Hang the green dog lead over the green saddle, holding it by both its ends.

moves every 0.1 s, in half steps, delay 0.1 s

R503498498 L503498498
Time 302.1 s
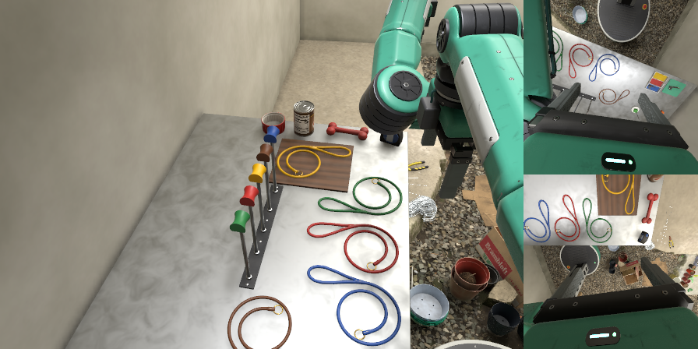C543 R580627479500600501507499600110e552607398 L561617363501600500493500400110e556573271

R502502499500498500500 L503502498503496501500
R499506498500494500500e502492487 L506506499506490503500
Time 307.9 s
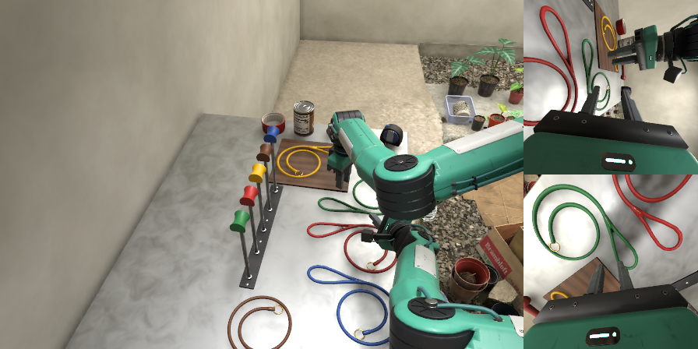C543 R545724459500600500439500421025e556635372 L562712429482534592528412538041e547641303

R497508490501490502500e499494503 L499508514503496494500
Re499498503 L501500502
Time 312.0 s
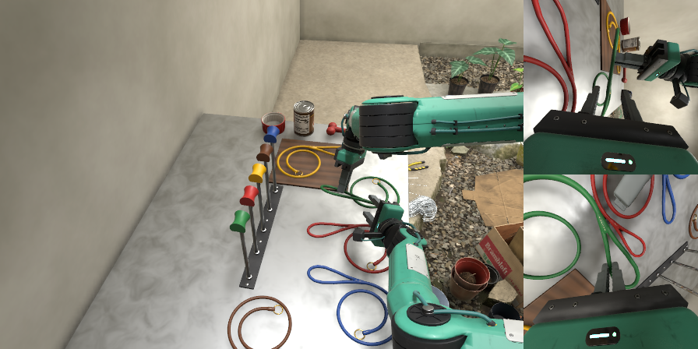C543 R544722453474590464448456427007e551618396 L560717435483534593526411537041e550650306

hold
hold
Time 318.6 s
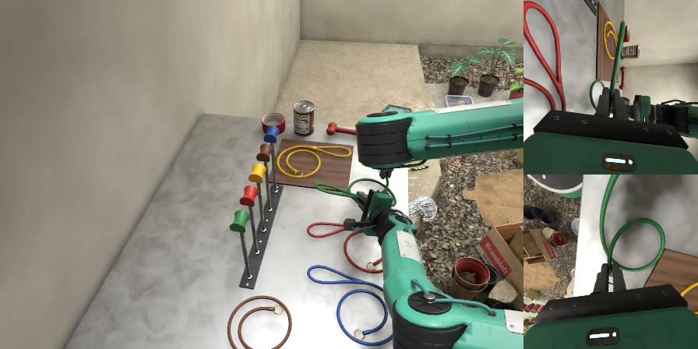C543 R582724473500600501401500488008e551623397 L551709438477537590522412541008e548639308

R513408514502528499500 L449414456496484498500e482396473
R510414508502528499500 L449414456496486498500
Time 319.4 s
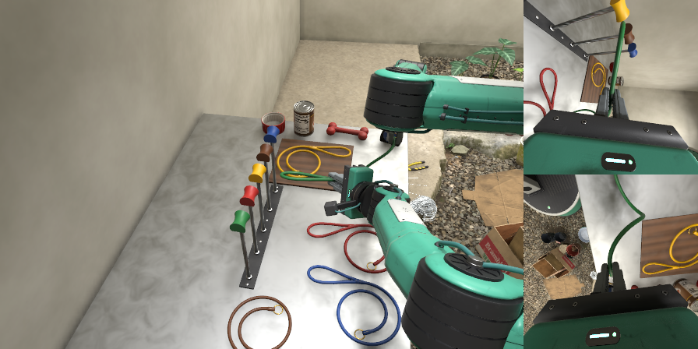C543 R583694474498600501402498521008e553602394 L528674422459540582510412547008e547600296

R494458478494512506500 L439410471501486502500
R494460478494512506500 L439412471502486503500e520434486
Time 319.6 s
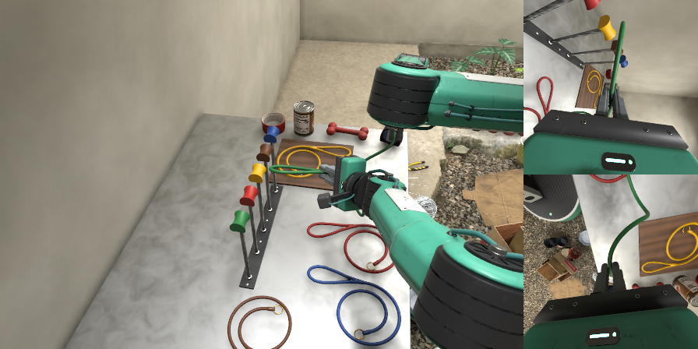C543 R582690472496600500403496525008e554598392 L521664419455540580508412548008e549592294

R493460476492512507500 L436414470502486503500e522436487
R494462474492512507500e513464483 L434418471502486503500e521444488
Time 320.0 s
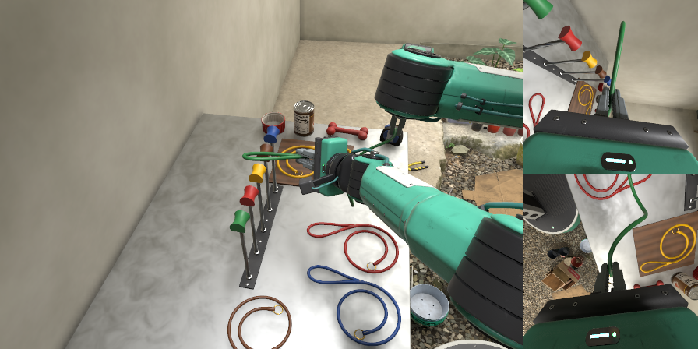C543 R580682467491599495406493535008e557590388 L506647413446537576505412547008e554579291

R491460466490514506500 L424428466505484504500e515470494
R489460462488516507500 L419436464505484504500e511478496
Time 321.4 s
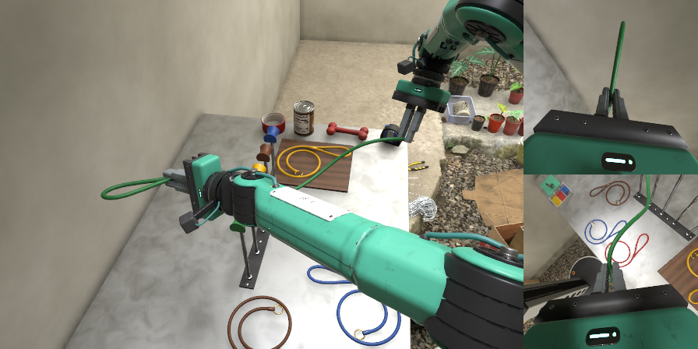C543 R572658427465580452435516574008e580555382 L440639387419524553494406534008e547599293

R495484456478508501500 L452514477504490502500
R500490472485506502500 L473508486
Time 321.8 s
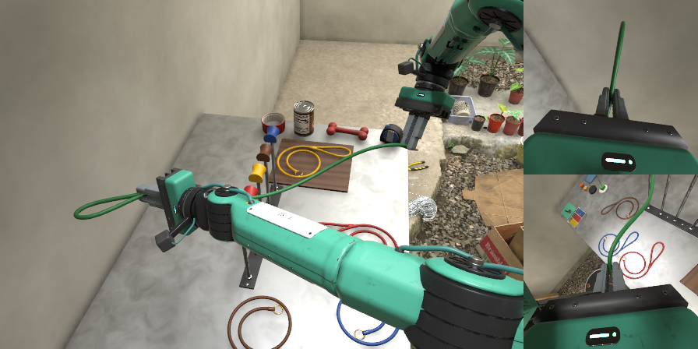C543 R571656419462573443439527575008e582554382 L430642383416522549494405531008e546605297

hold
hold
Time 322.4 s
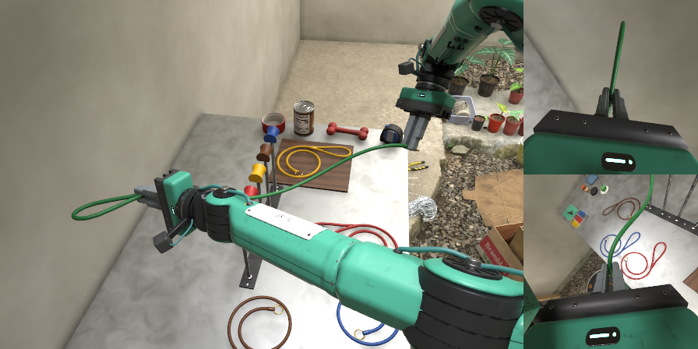C543 R571656419462573443439527574008e582554382 L430642383416521549494405531008e546606297

L505498497
hold
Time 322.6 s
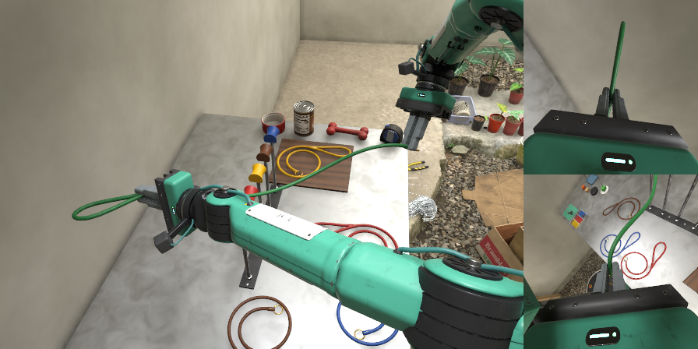C543 R571655419462573443439527574008e582554382 L430642383416521549494405531008e546606296

hold
hold
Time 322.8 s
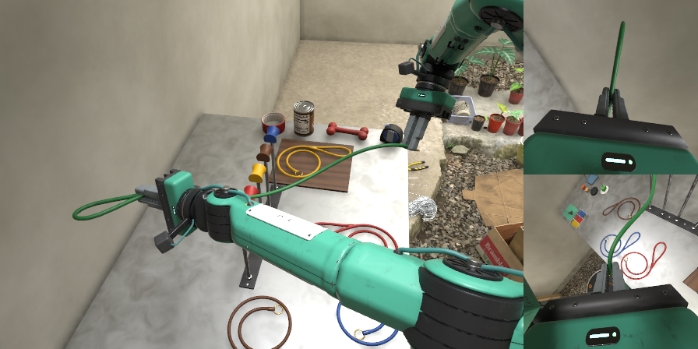C543 R571655419462573443439527574008e582554382 L430642383416521549494405531008e546606296

hold
hold
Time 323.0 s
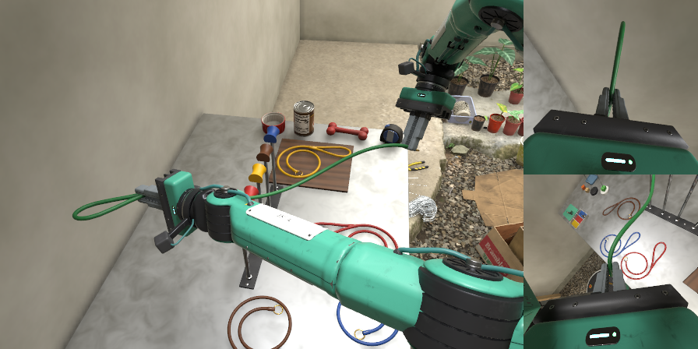C543 R571656419462573443439527574008e582554382 L430642383416521549494405531008e546606296

hold
hold
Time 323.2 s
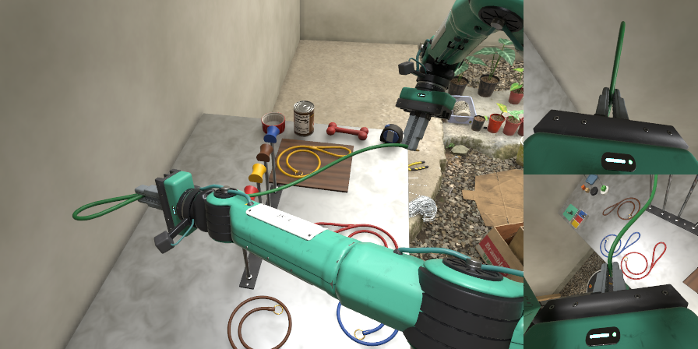C543 R571655419462573443439527574008e582554382 L430642383416521549494405531008e546606296

hold
hold
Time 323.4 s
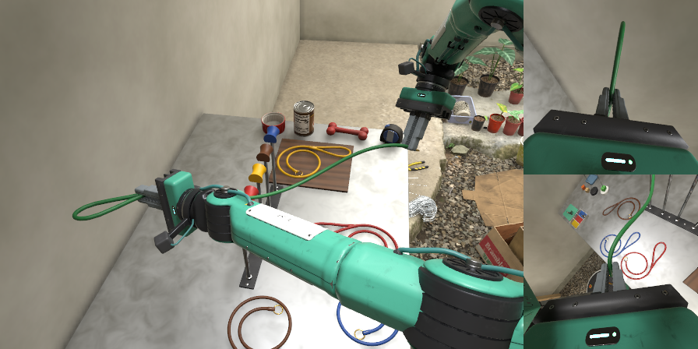C543 R571656419462573443439527574008e582554382 L430642383416521549494405531008e546606296

hold
hold
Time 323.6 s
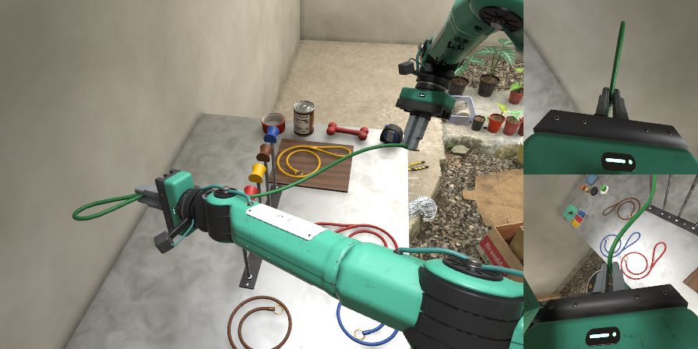C543 R571656419462573443439527574008e582554382 L430642383416521549494405531008e546606296

hold
hold
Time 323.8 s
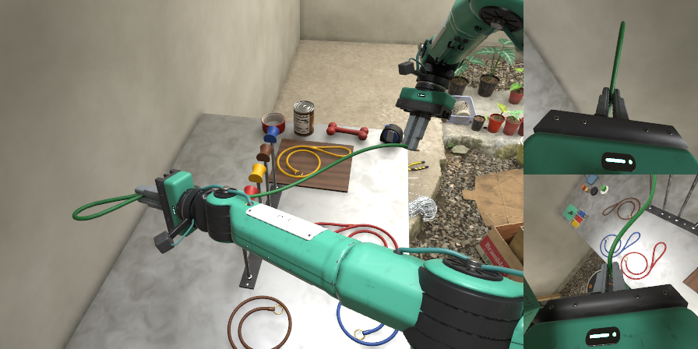C543 R571656419462573443439527574008e582554382 L430642383416521549494405531008e546606296

hold
hold
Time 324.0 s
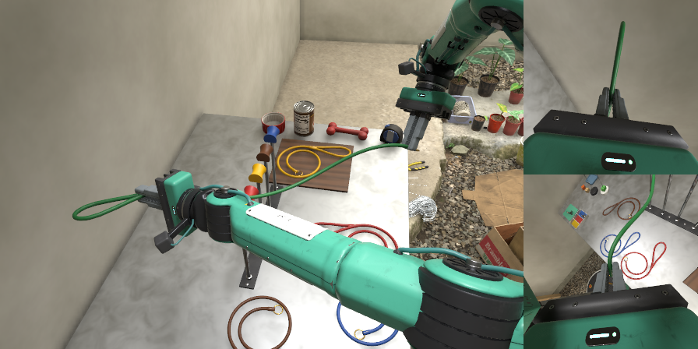C543 R571655419462573443439527574008e582554382 L430642383416521549494405531008e546606296

hold
hold
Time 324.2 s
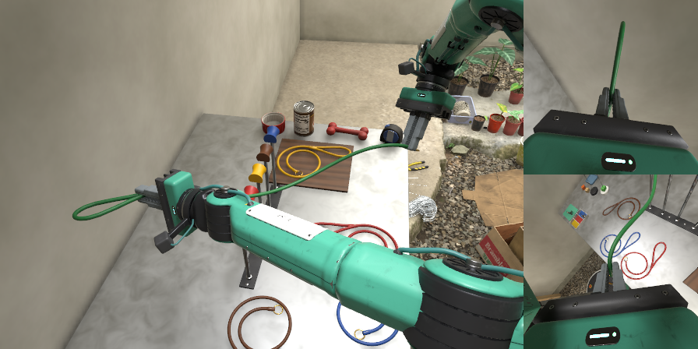C543 R571656419462573443439527574008e582554382 L430642383416521549494405531008e546606296

hold
hold
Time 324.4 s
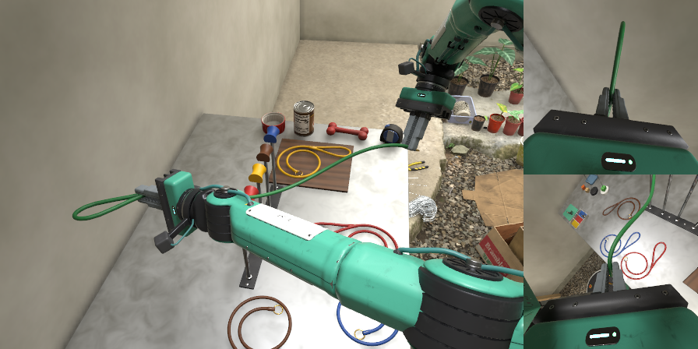C543 R571656419462573443439527574008e582554382 L430642383416521549494405531008e546606296

hold
hold
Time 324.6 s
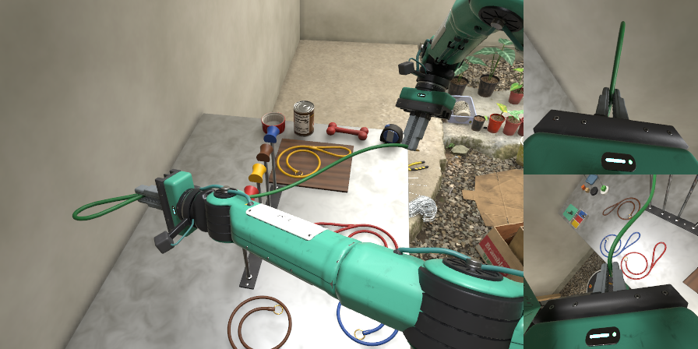C543 R571656419462573443439527574008e582554382 L430642383416521549494405531008e546606296

hold
hold
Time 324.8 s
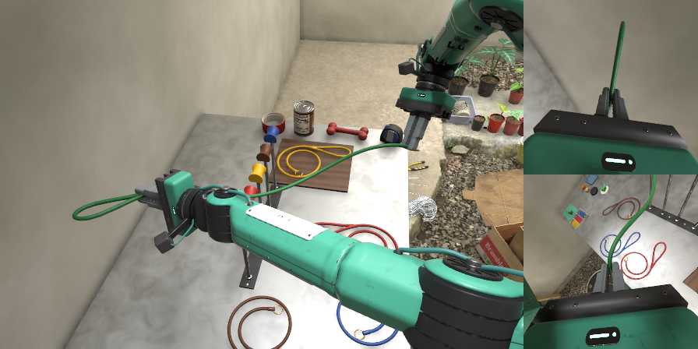C543 R571656419462573443439527574008e582554382 L430642383416521549494405531008e546606296

hold
hold
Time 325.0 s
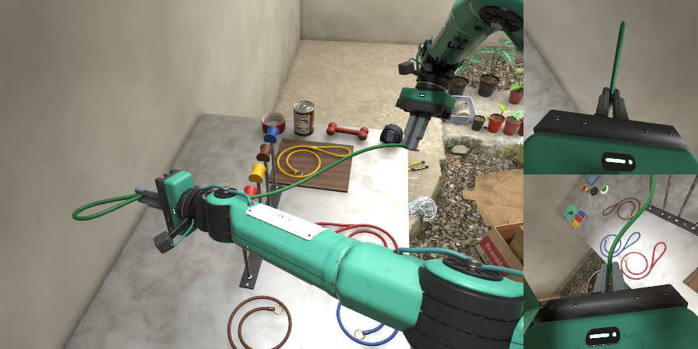C543 R571656419462573443439527574008e582554382 L430642383416521549494405531008e546606296

hold
hold
hold
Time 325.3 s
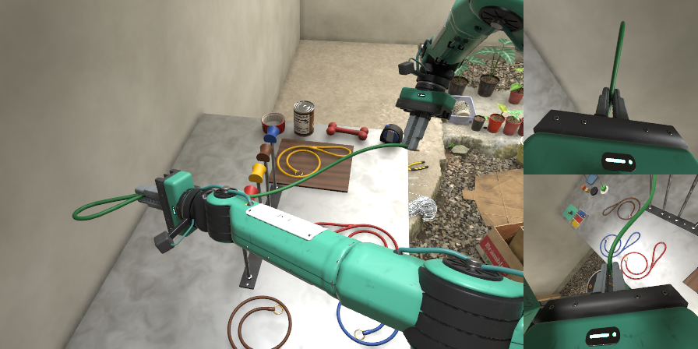C543 R571655419462573443439527574008e582554382 L430642383416521549494405531008e546606296

hold
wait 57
R496510493 L502508492
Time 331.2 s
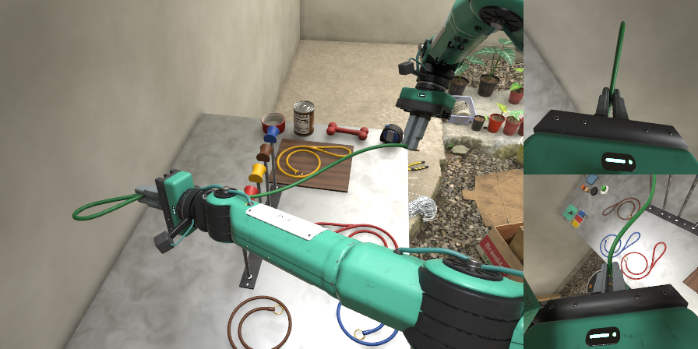C543 R571656419462573443439527574008e582554382 L430642383416521549494405531008e546606296

R490522487 L502522487
R486532485 L500534488
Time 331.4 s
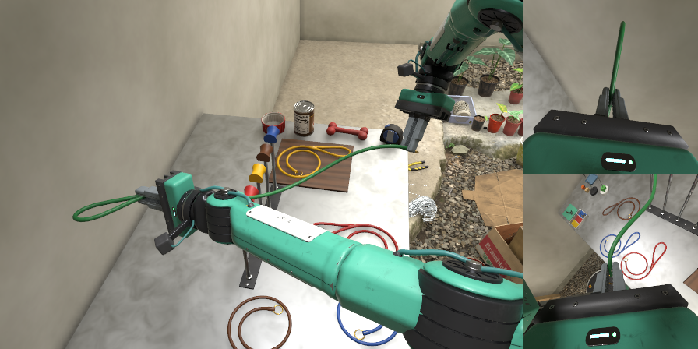C543 R570659418463573442439527574008e580555381 L430645382416522549494405531008e545607295

R485536486 L500538488
R488532491 L500532493
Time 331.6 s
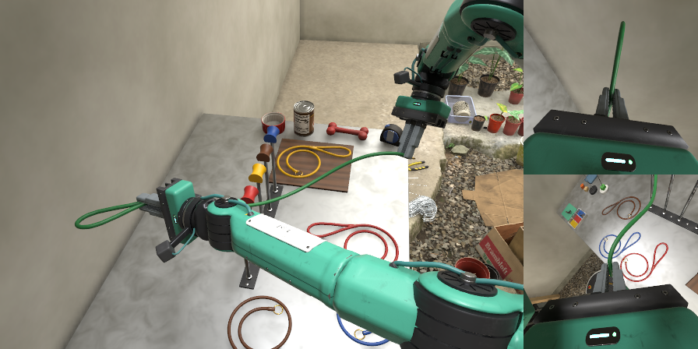C543 R568663416463573443439527574008e578558381 L430650381415522549494405531008e544611294

R493524495 L505524497
R498512497 L506510499
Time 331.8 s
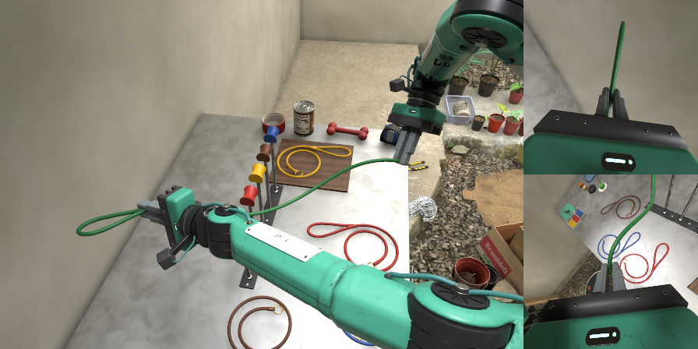C543 R567665416463573443439527574008e576560382 L430652381415521549494405531008e544614294

hold
R503498498
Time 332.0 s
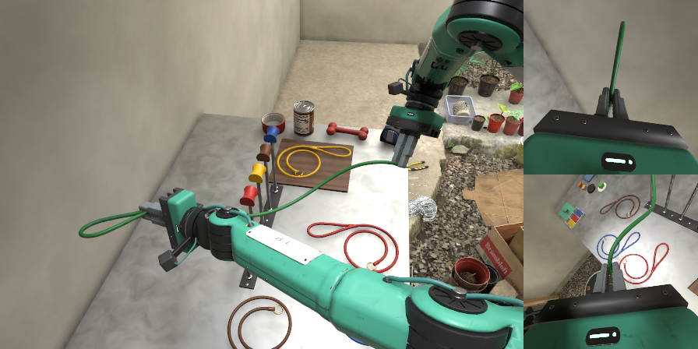C543 R567665416462573443439527574008e575561382 L430652381416521549494405531008e544614293

hold
hold
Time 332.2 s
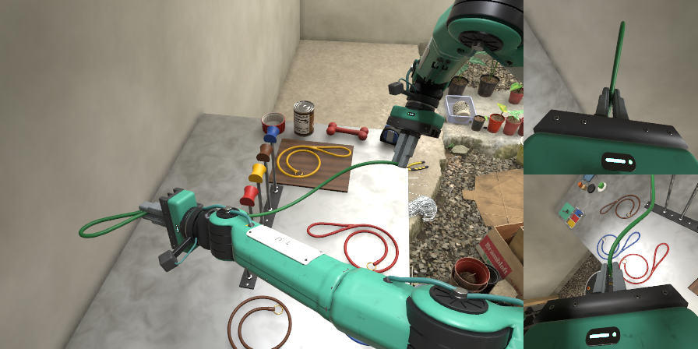C543 R567665416462573443439527574008e575561382 L430652381415521549494405531008e544614293

R502506499e500506504 L502506499e503510512
R503518498e500518504 L503518498e503524512
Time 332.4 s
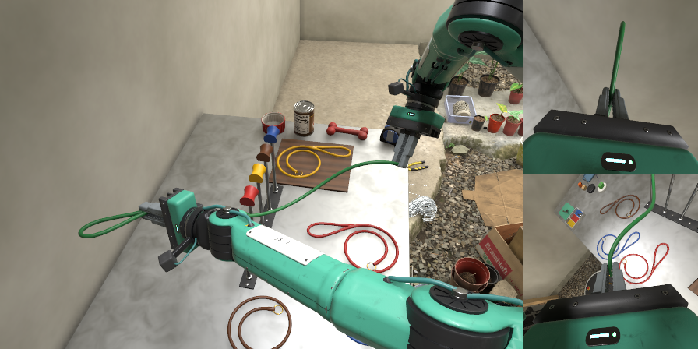C543 R567667416462573443439527574008e575561382 L430653381416521549494405531008e544615294

R503530498e499534503 L504530500e501538509
R502542499e495546503 L503542498e500552507
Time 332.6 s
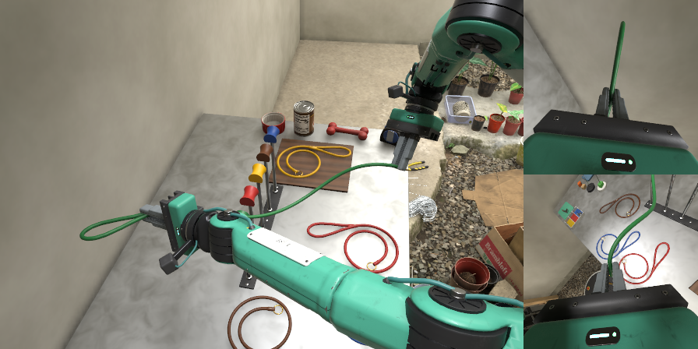C543 R567669416462573443439527574008e575564383 L430656381415521549494405531008e544618294

R502546499e493550504 L503546498e500556507
R502542499e496546500 L503542498e500552507
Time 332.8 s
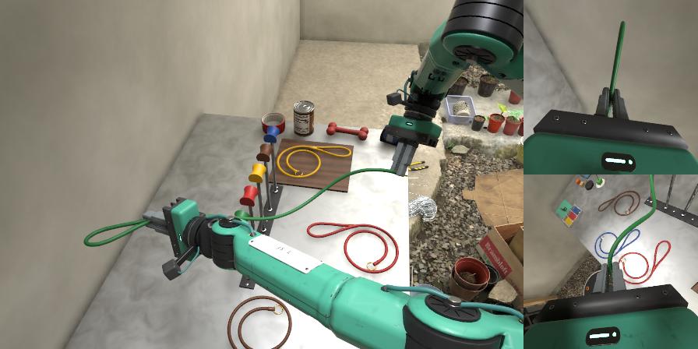C543 R567675416463573442439527574008e575569383 L430662381415521549494405531008e544623294

R503538498e497544499 L503538498e500548507
R503538498e497542499 L503536498e500548507
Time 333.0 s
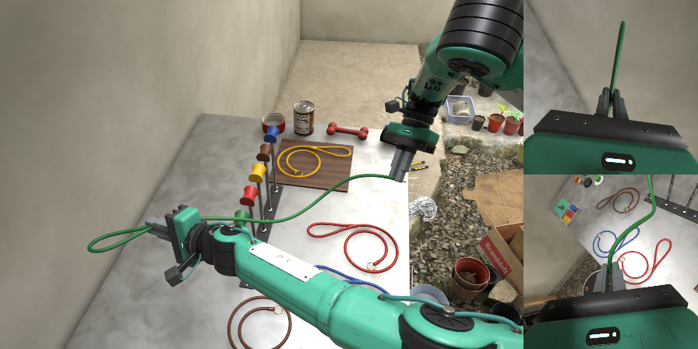C543 R567680416462573443439527574008e575573383 L430667381416521549494405531008e544627294

R503536498e497542499 L503534498e501546509
R502534499e499540498 L503534498e501542509
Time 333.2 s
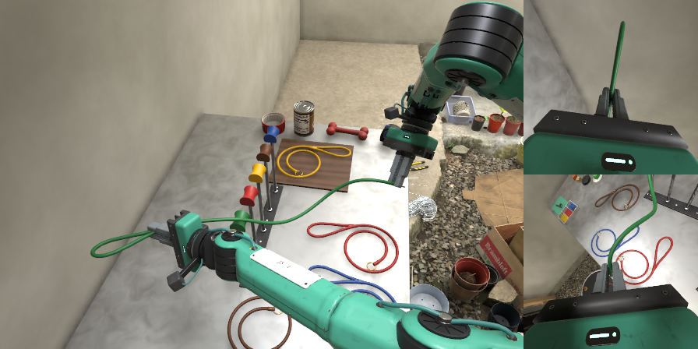C543 R567684416462573443439527574008e575577383 L430671381415521549494405531008e544632294

R502536499e500542500 L503536498e501544506
R502536499e500542500 L503536498e501546506
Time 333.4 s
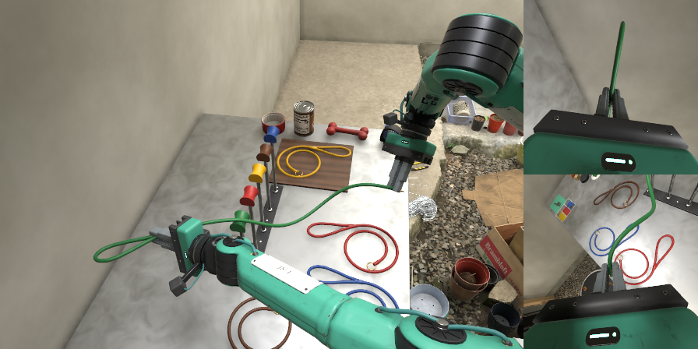C543 R567689416463573443439527574008e575581383 L430675381416521549494405531008e544635294

R503536501e499542498 L503536498e501546506
R502536499e499542498 L503536498e501546506
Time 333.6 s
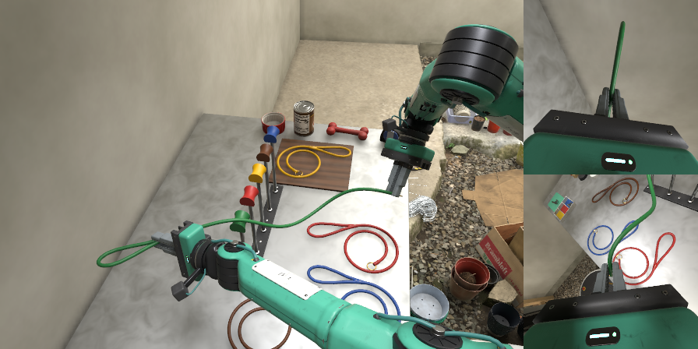C543 R567691416462573443439527574008e575585383 L430678381416521549494405531008e544640294

R503538498e497544499 L503538498e501548506
R503536498e497542499 L503536498e501546506
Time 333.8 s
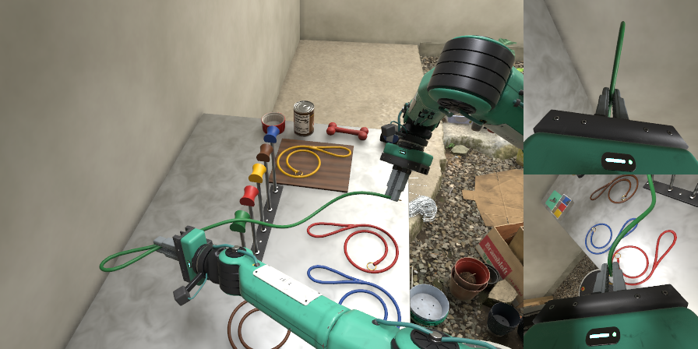C543 R567696416462573443439527574008e575590383 L430683381416521549494405531008e544644294

R502532499e501540497 L502532496e501542506
R502522499e508532493 L503520498e502532508
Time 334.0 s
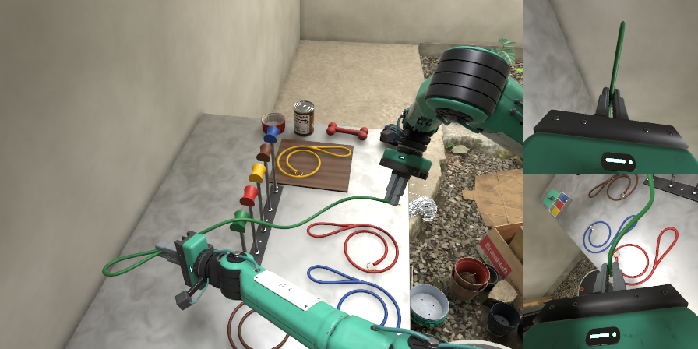C543 R567700416462573443439527574008e575594383 L430686381416521549494405531008e544648294

Re508518493 L503506498
R503500498
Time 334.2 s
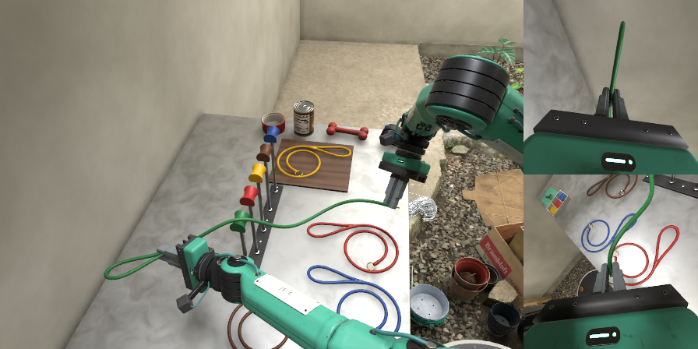C543 R567701416462573443439527575008e576595382 L430687381415521549494405531008e544649294

hold
hold
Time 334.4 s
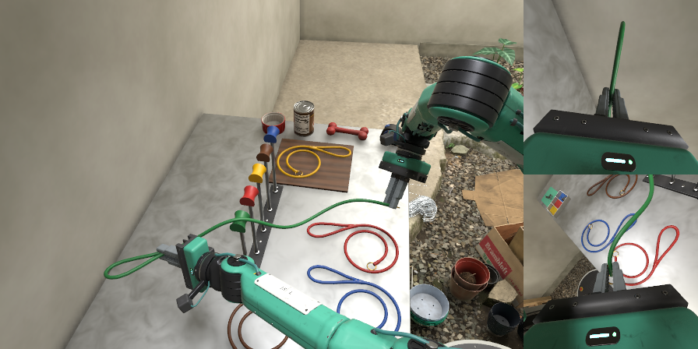C543 R567701416462573443439527574008e576595382 L430687381415521549494405531008e544649294

L502502499
hold
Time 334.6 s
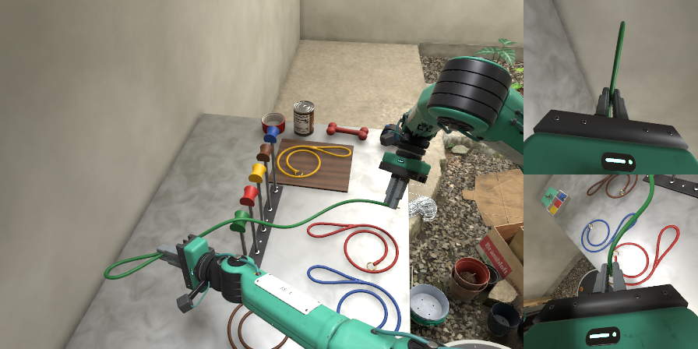C543 R567701416462573443439527574008e576595382 L430688381416521549494405531008e544649294

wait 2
R499500498 L503500498
R488510500499502498500 L504510502502498496500
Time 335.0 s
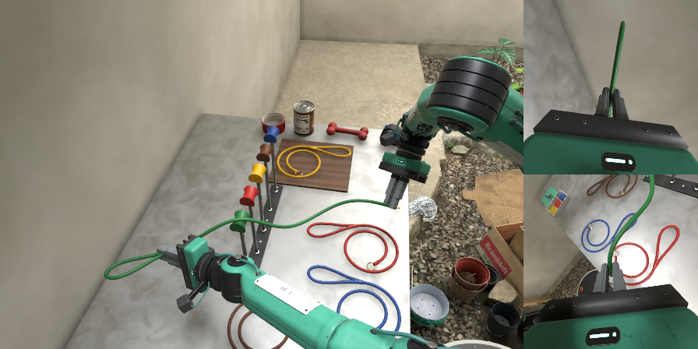C543 R567701416462573443439527574008e576595382 L430688381416521549494405531008e544649294

R474522499500502496500 L502524508503498494500
R458536499499502491500 L501540513504496491500
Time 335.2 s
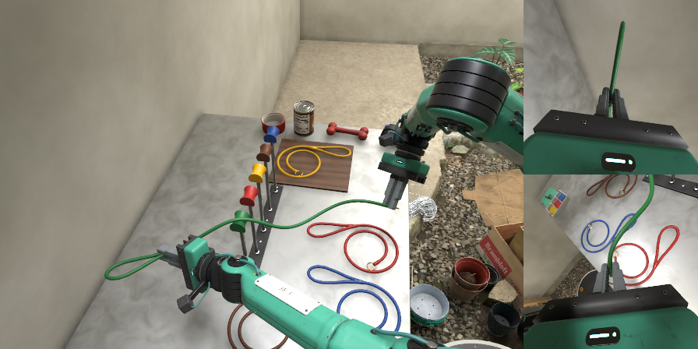C543 R565702416463573443440528575008e574598382 L430689382416522549492405530008e544651296

R447546501500504488500 L499548514503494489500
R440550500500506488500 L502554515504494486500e508540549
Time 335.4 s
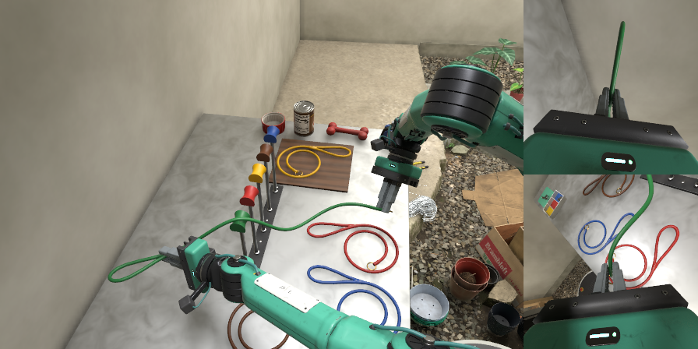C543 R560707416465574443441531575008e571602381 L430694383416525548488405528008e545653300

R437550500502504487500 L503556512504494486500e511548542
R436546498502504487500 L505558504502494487500e511546538
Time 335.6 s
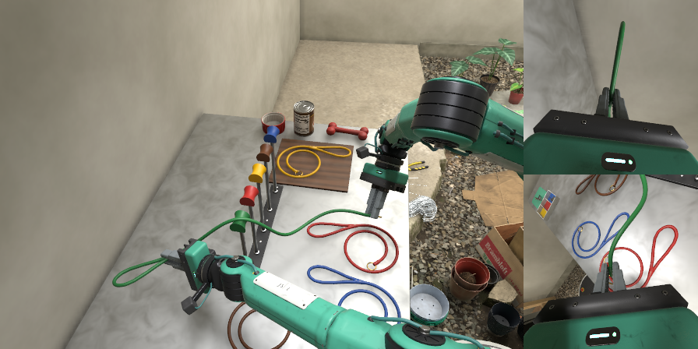C543 R551714417469576443445534576008e568606381 L429702386416530546481406527008e546658304

R432546495502504487500 L506560499500496488500e513542534
R432542495503502489500 L508556490498494489500e509538523
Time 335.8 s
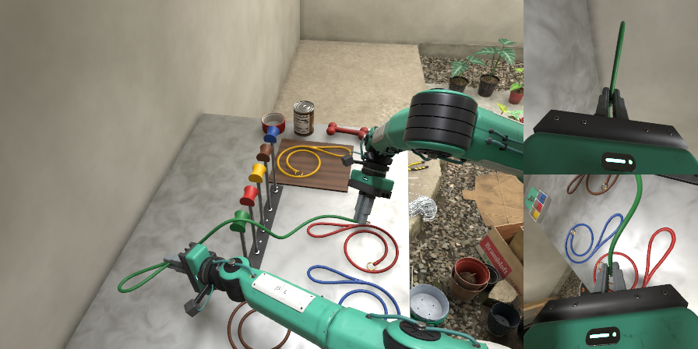C543 R544719416472578444448537577008e566611380 L429708386417534545476406526008e547662307

R430542492505502488500 L513558486497494490500e505540509
R434538490505502488500 L515554482495494491500e501536502
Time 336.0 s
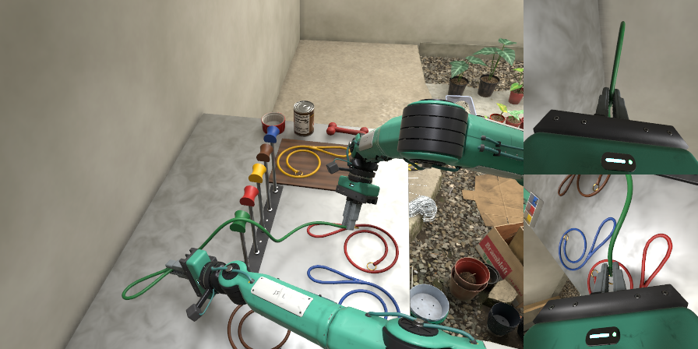C543 R538723416475579444449538577008e563615379 L430713386417537543473407527008e547665308

R439534491506502490500 L516552479495496491500e501534495
R455524494503502494500 L513538483498496492500
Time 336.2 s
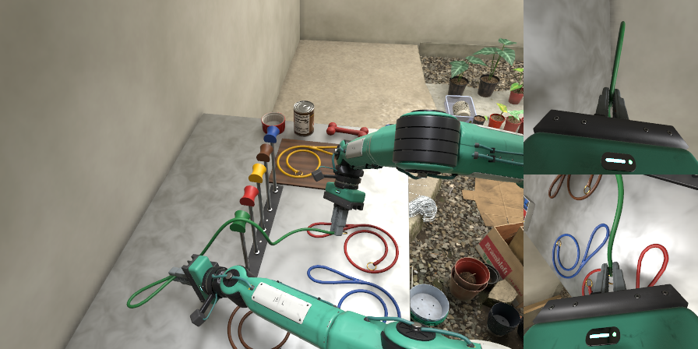C543 R529728415479582446452539578008e562619378 L431721384418541540469409528008e547668308

R469516495502502496500 L512526488
R486506499 L510510494499498498500
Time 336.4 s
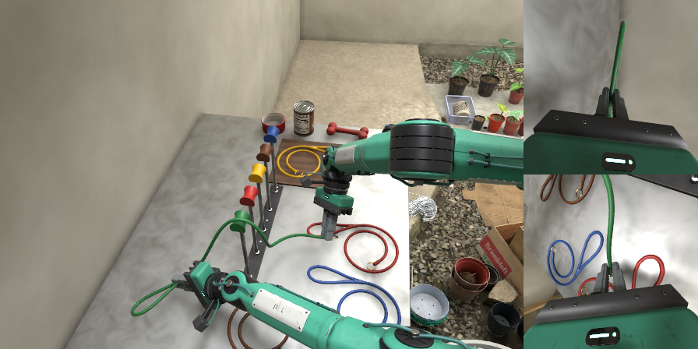C543 R526730414480582447453540579008e561621378 L431724383419543540466410528008e547670307

R497500499
R502498499500500500500
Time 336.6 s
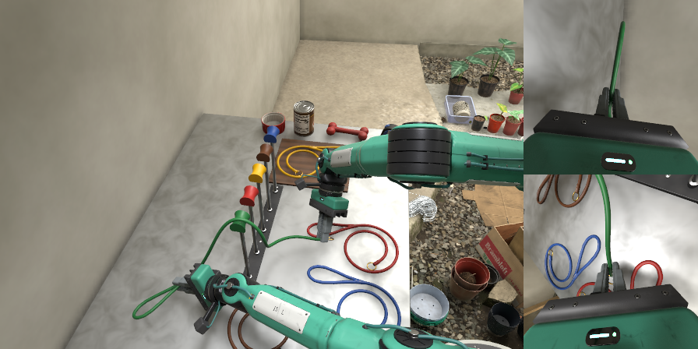C543 R525730414480582447453539579008e561622378 L431725383419543539466410528008e548670308

hold
hold
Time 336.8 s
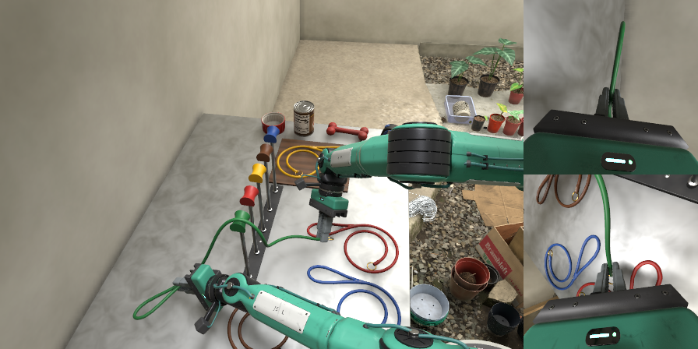C543 R525730414480582447453539579008e561622378 L432725383419543539466410528008e548670308

hold
L509496495
